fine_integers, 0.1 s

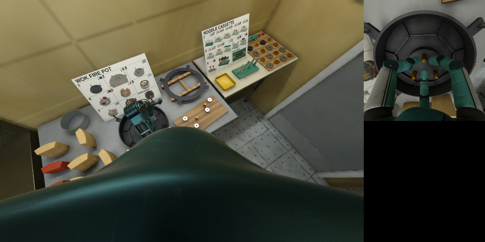R 423 186 102, 1 -1 -100, -100 3 -1, 24, tips 0 -20 151, 18 10 151, -17 10 151. Base. Camera 89 -1 802, 41 -1 -91, -2 -100 0
42312,18617,10238,21858,-22547,239,2360,0,-2021,15142,1782,1029,15131,-1690,976,15098,0,0,0

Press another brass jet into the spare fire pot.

43450,15603,12130,20080,-24049,140,3273,0,-2486,15222,2147,1208,15213,-2132,1242,15181,0,0,-1
